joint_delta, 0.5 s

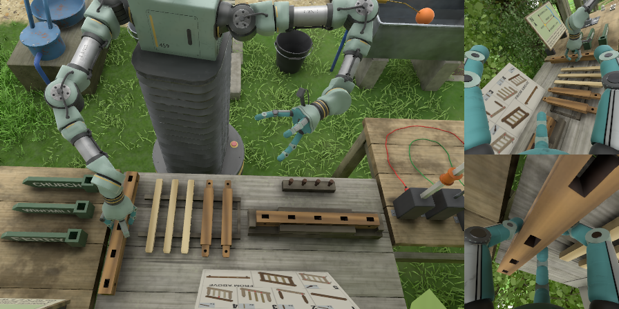R joints 79 12 -104 60 93 -68 -23, 663 -71 790, 30 4 -95, -13 99 0, 44, tips 0 -36 147, 23 14 145, -22 14 145. L joints 50 106 -79 118 18 46 126, 397 378 1087, 69 -72 -7, -72 -70 3, 142, tips 0 82 147, 71 -41 147, -71 -41 147. Torso joints 366. Base. Camera 930 322 1849, -51 -7 -86, -18 98 3

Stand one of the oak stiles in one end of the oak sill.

R597559517640554408522485t500517495i498488497m502487497 L500501499500500500499500 B500500500
